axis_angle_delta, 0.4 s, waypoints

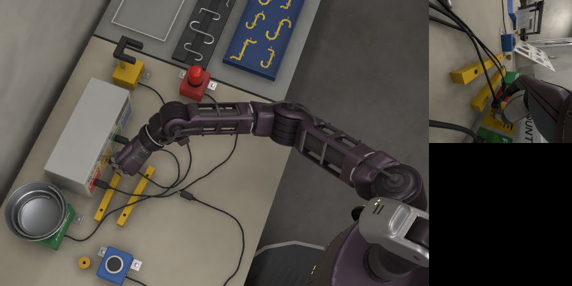R 625 41 47, 65 18 -74, -27 96 0, 5, tips 13 26 104, 13 50 105, 5 38 53, -8 36 47, -18 35 42. Base. Camera 255 343 1373, 15 -34 -93, -83 -56 7

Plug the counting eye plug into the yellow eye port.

position: 0.4 0.1 0.1; rotation: 0.02 -0.23 0.97 2.1; gripper: 0.0; thumb: 0.0 0.8 -0.2; index: 0.1 -0.7 -0.2; middle: 0.0 0.0 0.0; ring: 0.0 0.0 0.0; little: 0.0 0.0 0.0
base: 0.0 0.0 0.0
